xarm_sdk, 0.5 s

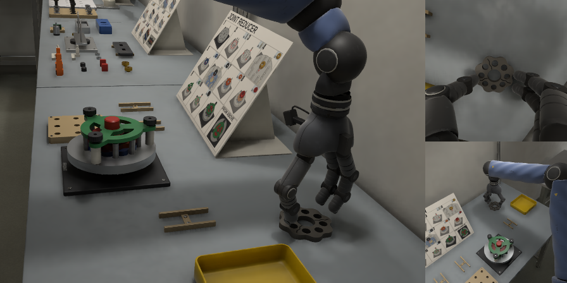R 696 -835 41, 1 1 -100, 100 0 1, 69, tips 0 -46 174, 15 45 176, -15 46 176. Base. Camera 140 -1259 450, 56 72 -41, 81 -58 8
arm.set_servo_cartesian([696.3, -834.8, 40.5, 179.1, -0.4, 89.9])
arm.set_gripper_position(387)
arm.move_thumb(0.0, -46.4, 174.4)
arm.move_index(15.2, 45.1, 176.0)
arm.move_middle(-15.2, 45.6, 175.9)
base.move(0.0, 0.0, 0.0)

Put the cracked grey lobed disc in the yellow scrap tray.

arm.set_servo_cartesian([696.2, -834.6, 26.1, 179.1, -0.4, 90.0])
arm.move_thumb(0.0, -46.5, 174.4)
arm.move_index(15.2, 44.8, 175.8)
arm.move_middle(-15.2, 45.0, 176.2)
base.move(0.0, 0.1, 0.0)
